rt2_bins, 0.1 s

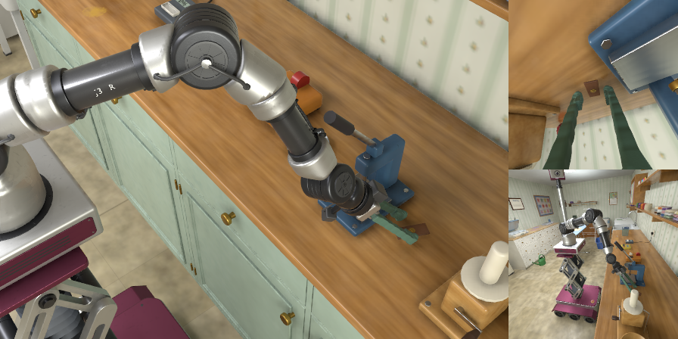R 672 -412 28, 61 -29 -74, 43 90 0, 43. Camera -10 -835 1062, 39 54 -75, 79 -61 -3

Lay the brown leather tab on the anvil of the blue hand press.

0 128 127 126 128 128 128 141
